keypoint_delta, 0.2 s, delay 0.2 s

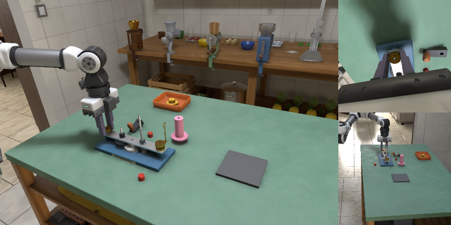R -222 402 659, -1 100 0, 48 0 88, 27. Base. Camera 458, -3 47 88, 100 6 0

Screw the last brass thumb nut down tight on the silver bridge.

R500500500507500527492500472 B500500500
